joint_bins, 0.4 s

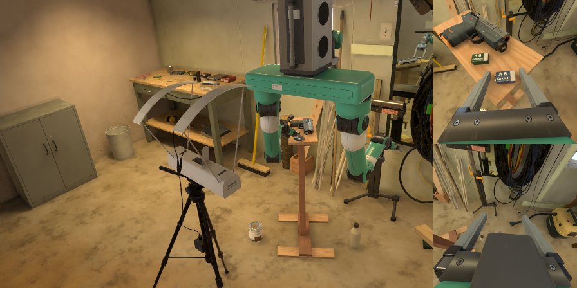R joints 0 13 99 0 -54 0, 534 -200 949, 84 0 -54, 0 -100 0, 80. L joints 29 6 112 -152 76 -33, 435 316 942, 76 -10 -64, -13 -99 0, 65. Torso joints 639. Base. Camera -1217 -710 1878, 61 66 -43, 68 -72 -13

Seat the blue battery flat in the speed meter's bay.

128 128 128 128 128 128 255 128 127 129 128 128 128 123 128 128 128 128
